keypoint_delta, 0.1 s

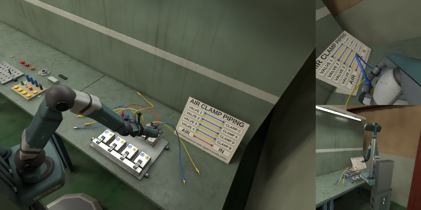R 75 894 738, 34 46 82, 82 27 -50, 1, tips 18 34 106, 19 56 108, 6 45 63. Base. Camera 1156, 6 70 72, 100 -9 0

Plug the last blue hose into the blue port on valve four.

R482523538492501502487495510t500510495i503489493m500500500 B500500500
